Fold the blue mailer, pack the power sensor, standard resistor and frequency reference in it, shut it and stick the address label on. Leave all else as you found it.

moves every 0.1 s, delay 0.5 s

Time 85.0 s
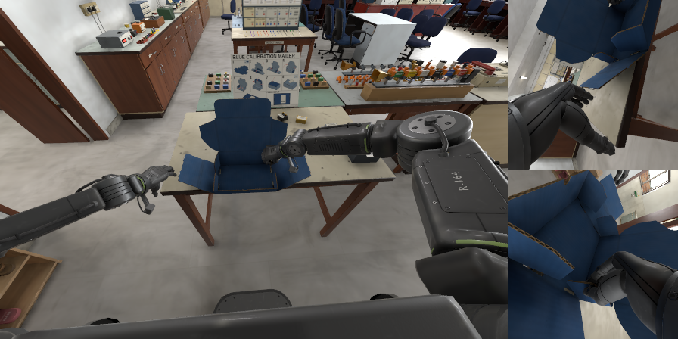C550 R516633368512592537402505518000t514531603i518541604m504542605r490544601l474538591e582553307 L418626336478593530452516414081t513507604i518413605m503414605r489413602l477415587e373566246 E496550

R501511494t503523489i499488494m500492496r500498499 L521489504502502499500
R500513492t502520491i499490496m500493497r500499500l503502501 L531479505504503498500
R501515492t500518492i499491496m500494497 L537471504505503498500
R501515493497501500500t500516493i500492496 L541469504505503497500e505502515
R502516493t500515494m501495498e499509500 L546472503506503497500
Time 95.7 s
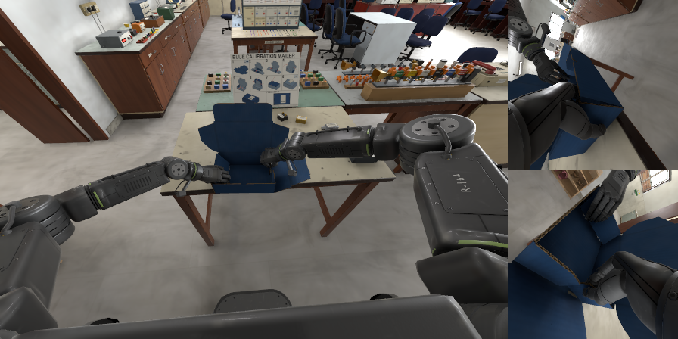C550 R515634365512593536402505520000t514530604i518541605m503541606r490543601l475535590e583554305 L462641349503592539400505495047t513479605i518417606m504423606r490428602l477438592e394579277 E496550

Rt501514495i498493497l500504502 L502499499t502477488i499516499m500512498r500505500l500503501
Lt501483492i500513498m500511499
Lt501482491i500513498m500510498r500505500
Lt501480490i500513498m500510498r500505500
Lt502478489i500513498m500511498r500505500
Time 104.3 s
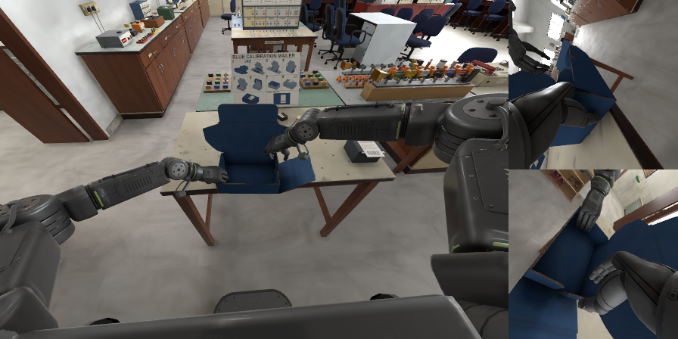C550 R524615358517597519404511527040t513511604i516563606m504563606r490563602l477564592e590542302 L462642349503592539400506495007t511459603i518440604m503440605r489439602l477426592e394579278 E496550

R558502488497505503500e528508465
R548509490500504507500
R533520492502502512500
R520530495505501516500
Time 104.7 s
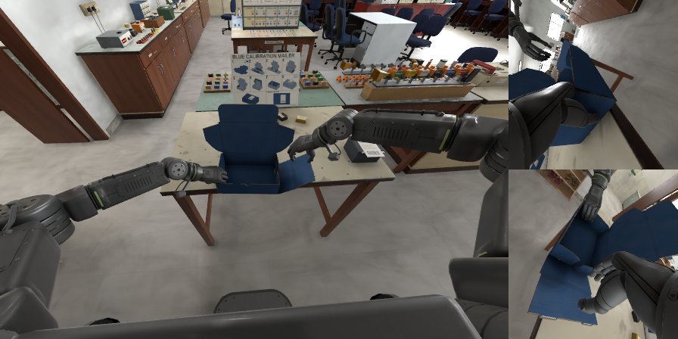C550 R545614354516598514406511533043t513511604i517566606m504566605r490567602l477569592e605544290 L461642349503592539400505495007t511459604i518440604m503441605r489439602l477426592e393579278 E496550

R510537497507500519500
R506540498509500520500
R504533499508501517500
R503520499
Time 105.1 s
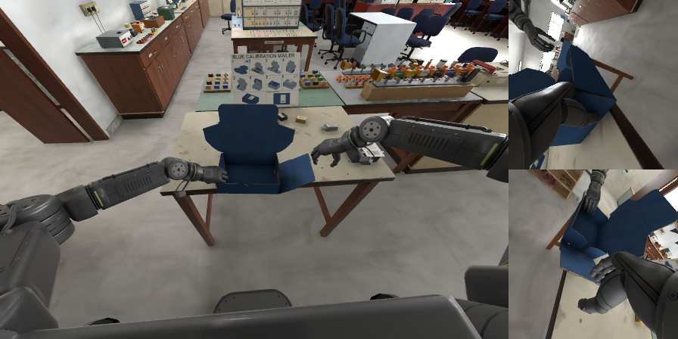C550 R564615350511599511407506537043t513511605i518567606m504566605r490567602l477569592e615547278 L461642349503592539400505495007t511459604i518440604m503441605r489439602l477426592e393579278 E496550

R501508500
hold
hold
hold
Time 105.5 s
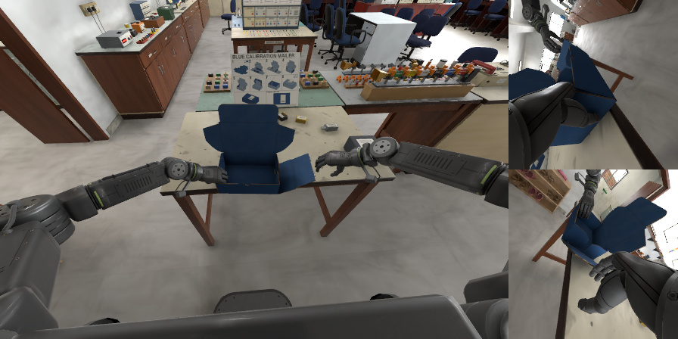C550 R567627349489598519409482537043t513511605i518567606m504566605r490567602l477569592e619556272 L461642349503592539400505495007t511459604i518440604m503441605r489439602l477426592e393579278 E496550

hold
Ll501499500
R499499499
hold
R499499499
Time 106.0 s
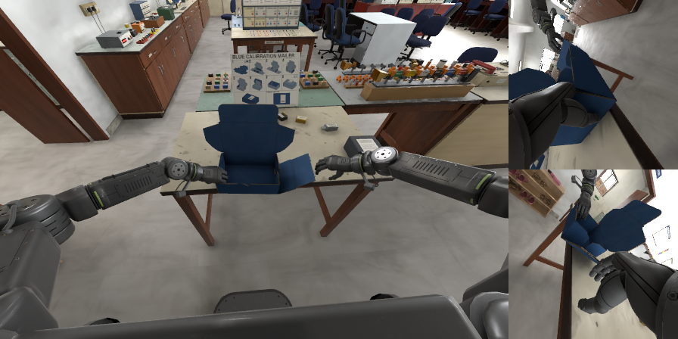C550 R568631349483596522410476537043t513511605i518567606m504566605r490567602l477569592e619561271 L461642349503592539400505495007t511459604i518440604m503441605r489439602l477426592e393579278 E496550

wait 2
R488494499 Ll500501500
R477487499500499501500
R467476500501497501500
R462468500501496501500e495485512
R458465501501495501500 Ll500501500
R454468502500494501500m499501500
R450474502500494501500
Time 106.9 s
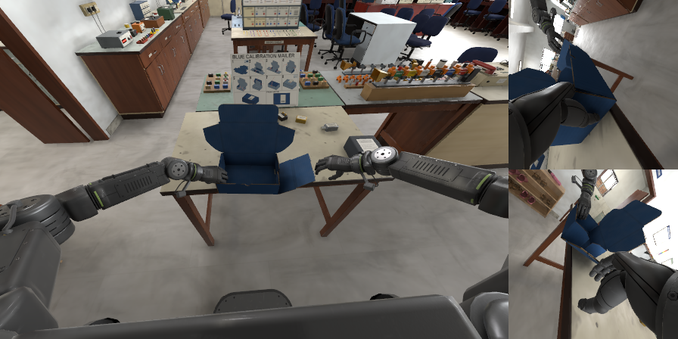C550 R567630349483596522410476537043t513511605i518567606m504566605r490567602l477569592e619561271 L461642349503592539400505495007t511459604i518440604m503441605r489439602l477425592e393579278 E496550

R447481502500494502500 Ll500501500
R446488503501493503500e479495529
R447494505501492503500
R451506505501492501500 Ll500501500
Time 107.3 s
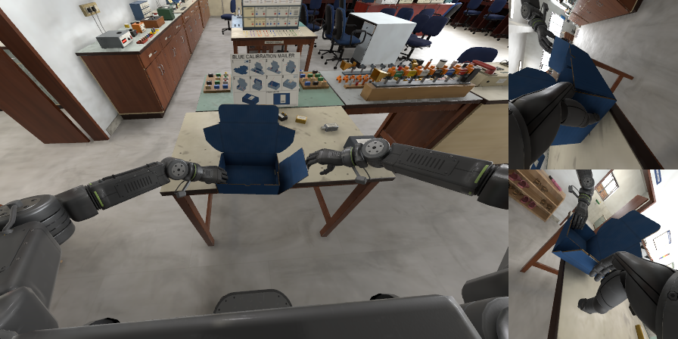C550 R555621349481596522409475533042t513511605i518567606m504566605r490567602l477569592e617557274 L461642349503592539400505495007t511459604i518440604m503441605r489439602l477426592e393579278 E496550

R457517504502492498500m501501500
R467527502503493492500 Lt501493497
R477531501505493487500
R486531500506493483500i500503500 Ll500501500
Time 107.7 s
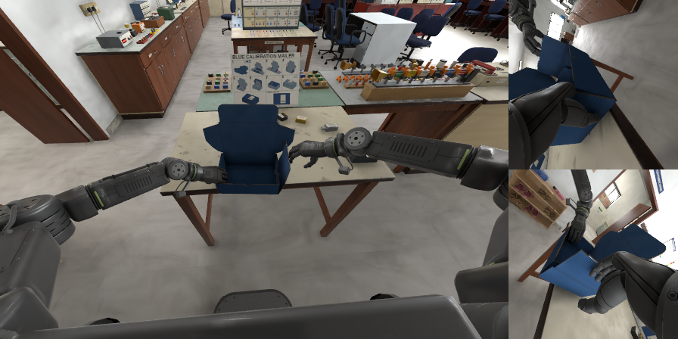C550 R537614350478595521407473527043t513511605i518567606m503566605r490567602l477569592e612554283 L461642349503592539400506495007t511459604i518440604m503440605r489439602l477427592e393579278 E496550

R494529500507492481500e472482521 Le501503499
R499528500509491481500
R502527500509491483500
R502519500507493488500i501498500 Ll500501500
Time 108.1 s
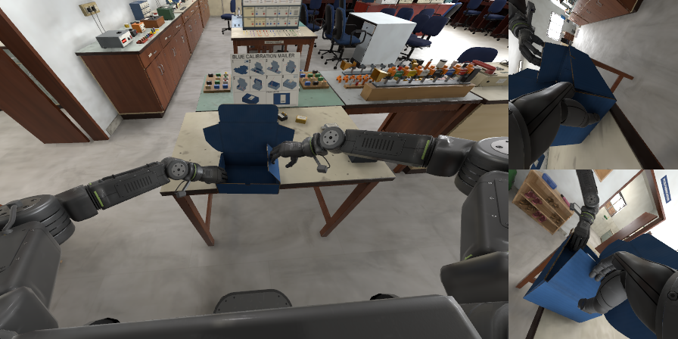C550 R522618352478595520405474517042t513511605i517565605m503567605r490567602l477569592e603555292 L461642349503592539400505495007t511459604i518440604m503441605r489439602l477428592e393579278 E496550

R502510500
hold
Ri501498500
R500501500
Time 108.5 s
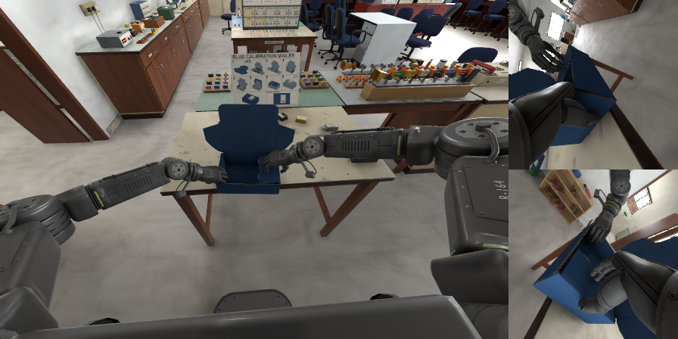C550 R519628352496596527400494507044t513511605i517569605m504567605r490567602l477569592e594550300 L462642349503592539400505495007t511459603i518440604m503441605r489439602l477429592e394579278 E496550

hold
R502504500501500501500i500497500
R505511500503499504500 Lt502493498
R508517500504498506500
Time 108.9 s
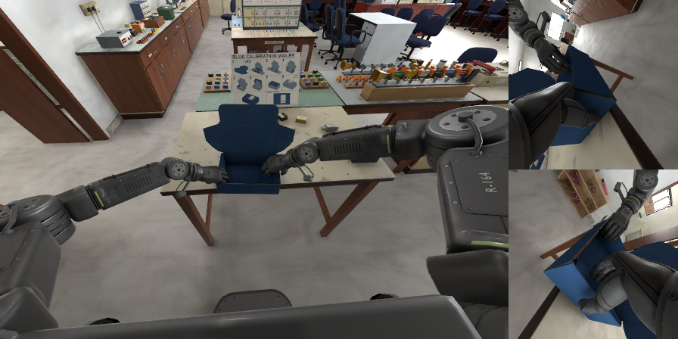C550 R520633353504594533400504501044t513511604i518568605m504567605r490567602l477569592e590548302 L462642349503592539400505495007t511459603i518440604m503440605r489439602l477430592e394579278 E496550

R510521500505498507500 Lm500504499
R509518500505499506500 Lt502492497
R506512500
hold
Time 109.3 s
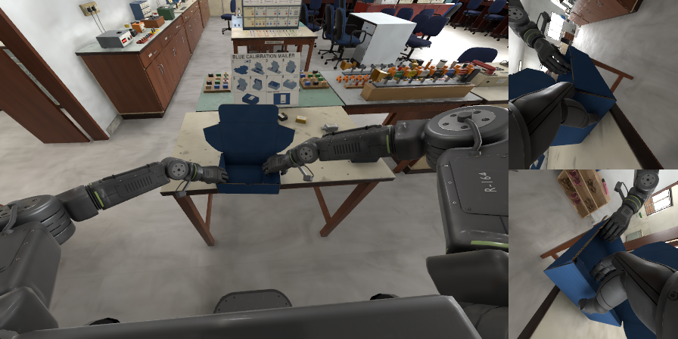C550 R520633353503594533400504500043t513511604i518567605m504567605r490567602l477569592e590548302 L462642349503592539400505495007t511459603i518440604m503440605r489439602l477430592e394579278 E496550

hold
hold
Rt500503500i500499500m500497500r500498500l500499500
Rt500505500m500495500r500495500l500497500
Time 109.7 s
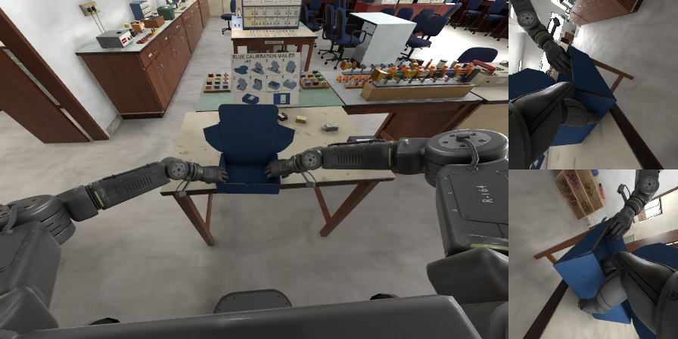C550 R522639353496593538400496498043t513511604i518567605m504567605r490567602l477569592e595558299 L461642349503592539400505495007t511459604i518440604m503440605r489439602l477430592e394579278 E496550

Rt500505500i500499500
Rt500505500m499500500r499496500l500496500
Rt500504500i500499500m500501500r499496500l500497500 L499505499
Rt500504500r500501500l500496500
Rt500504500r500501500l500496500
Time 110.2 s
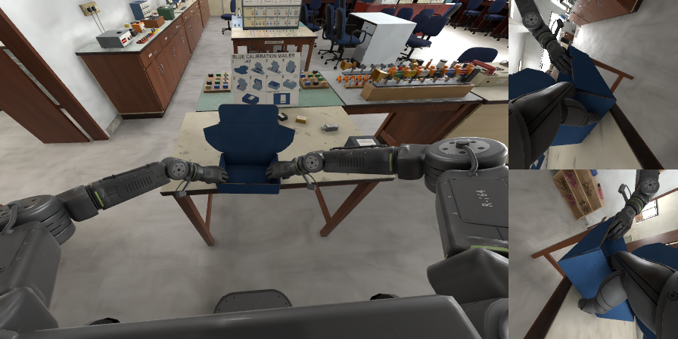C550 R523640353495592539400495498043t513512605i518567605m504567605r490567602l477569592e596560298 L462642349503592539400505495006t511459604i518440604m503440605r489439602l477430592e394579278 E496550

Rt500504500l500496500
Rt500504500i500499500l500496500
Rt500504500i500499500l500495500
Rt500504500l500494500
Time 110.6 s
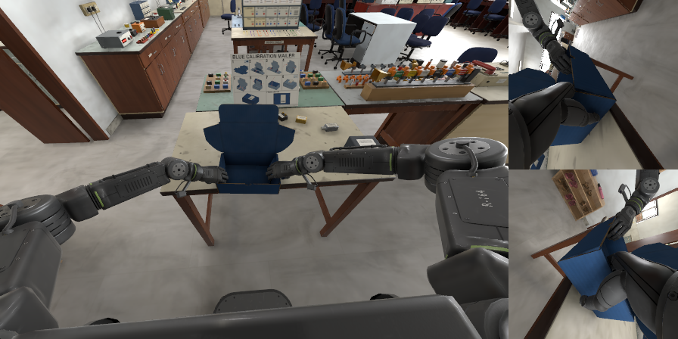C550 R523640353495592539400495498037t513518605i518567605m503566606r489562602l477564592e596560298 L462642349503592539400505495006t511459604i518440604m503440605r489439602l477430592e394579278 E496550

Ri500499500l500494500
Rt500503500l501500500
Rt500504500
hold
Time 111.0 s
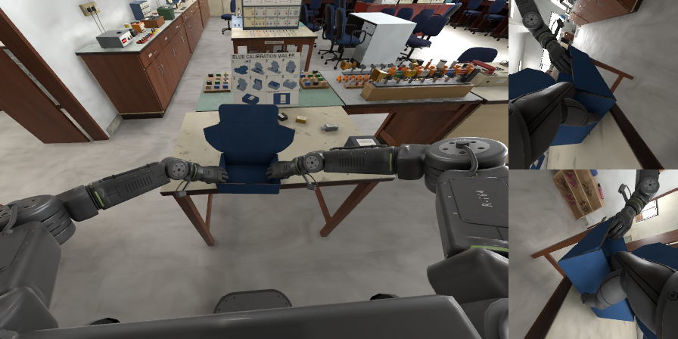C550 R523640353495592539400495498033t513522605i518568605m504566606r489563602l476560592e596560298 L462642349503592539400505495006t511459604i518440604m503440605r489439602l477430592e394579278 E496550

Rt500504500
Rt500504500i500499500
hold
Rt500506498i500496500m500497499l500505499
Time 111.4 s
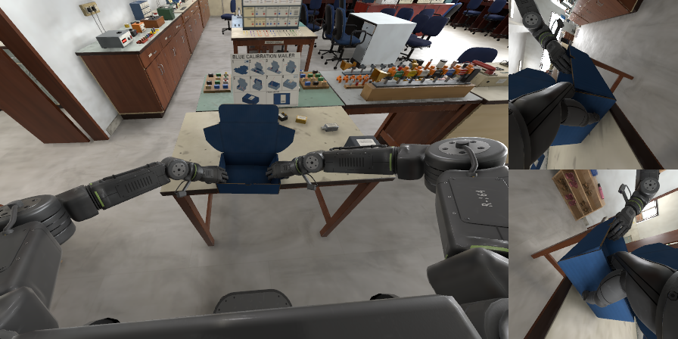C550 R523640353495592539400495498029t513526605i518568605m504566606r489563602l476557592e596560298 L462642349503592539400505495006t511459604i518440604m503440605r489439602l477430592e394579278 E496550

Rt502519491i500488498m500493498r500498500
Rt504530483i499481496m500490497r500496500
Rt504531481i499480495m500489497r500495499
Rt504531482l500499500
Rt504530483i500481496r501495499l500498500
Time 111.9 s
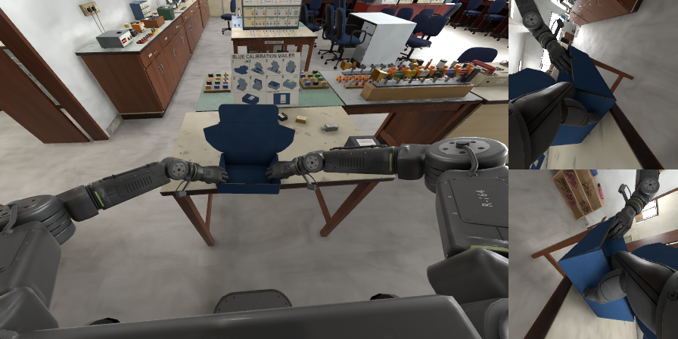C550 R523640353495592539400495498025t513530605i518568605m504567606r489563602l477558592e596560298 L462642349503592539400505495006t511459604i518440604m503440605r489439602l477430592e394579278 E496550

hold
hold
hold
Rt504530482i500484496l500501500
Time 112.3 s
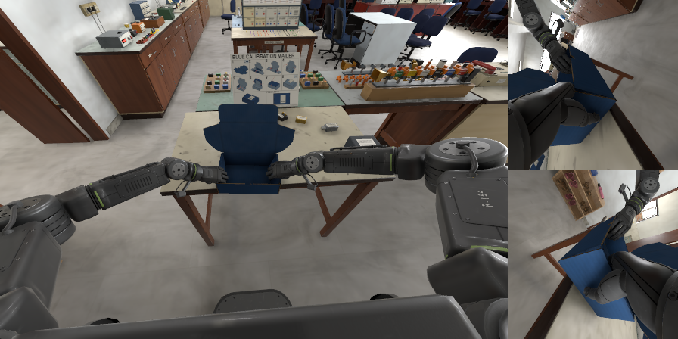C550 R523641353495592539400495498020t513533603i517565605m504564605r489562602l477563591e596560298 L461642349503592539400505495007t511459604i518440604m503440605r489439602l477430592e393579278 E496550

hold
hold
hold
hold
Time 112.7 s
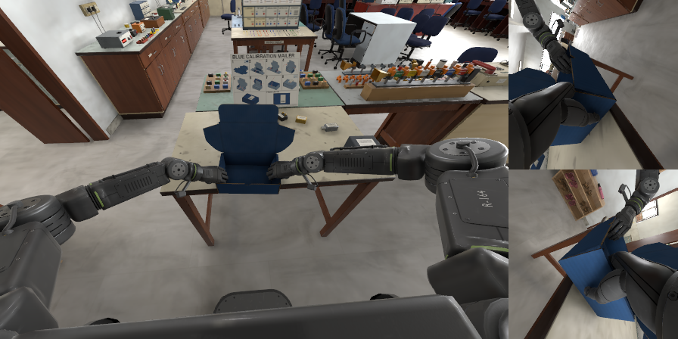C550 R523641353495592539400495498018t513533604i517564605m503563604r490561602l477561591e596560298 L461642349503592539400505495007t511459604i518440604m503440605r489439602l477430592e393579278 E496550

R498499499
hold
hold
hold
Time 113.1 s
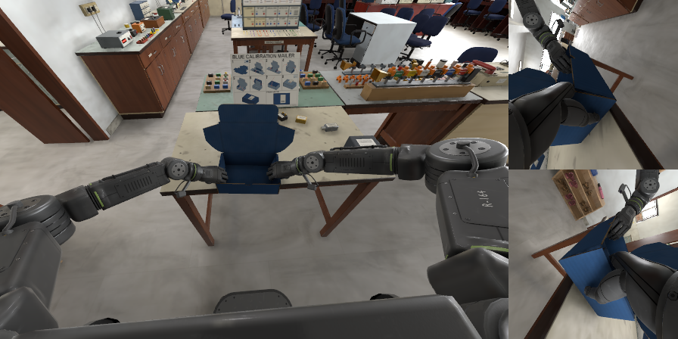C550 R524641353495592539400495498016t513534603i518562604m503561604r490560601l477562591e596560298 L461642349503592539400505495007t511459604i518440604m503440605r489439602l477430592e393579278 E496550

hold
Rt504528483i499486497m500494499r500496499
hold
hold
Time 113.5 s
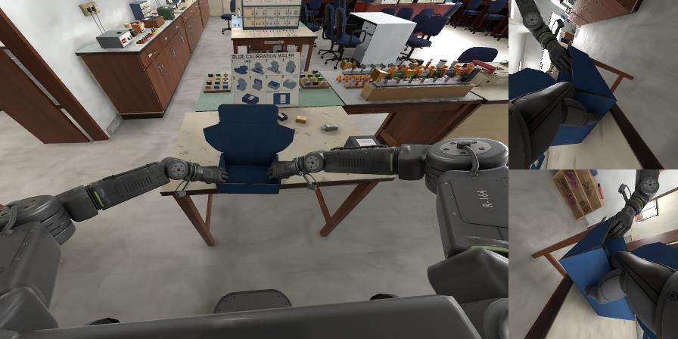C550 R524641353495592539400495498015t513534603i518562604m504561604r490560601l477562591e596560298 L461642349503592539400506495007t511459604i518440604m503440605r489439602l477430592e393579278 E496550

R499500499
R500500500
hold
R499499500
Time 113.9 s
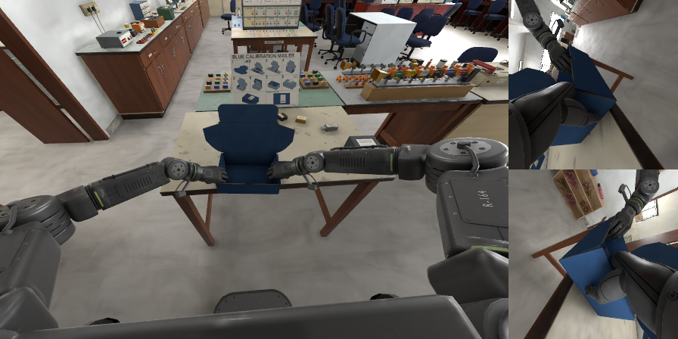C550 R524641353495592539400495498015t513534603i518562604m504561604r490560601l477562591e596560298 L461642349503592539400506495007t511459604i518440604m503440605r489439602l477430592e393579278 E496550

hold
hold
hold
R499503499t502521489i500490498m500497499r500497500
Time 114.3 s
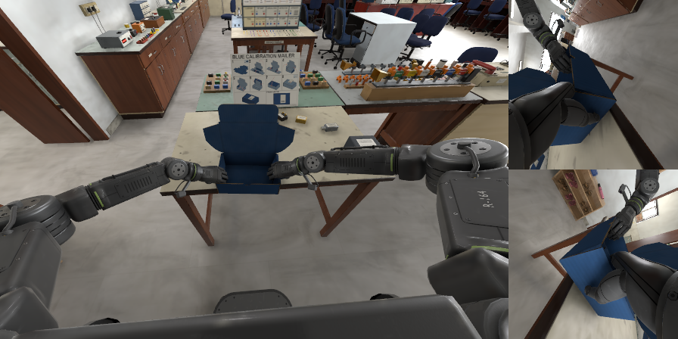C550 R524641353495592539400495498014t513535603i517562604m503561604r490559601l477562591e596561297 L461642349503592539400506495007t511459604i518440604m503440605r489439602l477430592e393579278 E496550

R499506499t501516493i500493499m500498500r500498500
R499509500t501513495i500495500m500499500
R500511500t501510496i500496500
R500513500t501509497i500497500m501500500r500499500
R500515500t502507497
R500514500t502508497i500497500r500499500
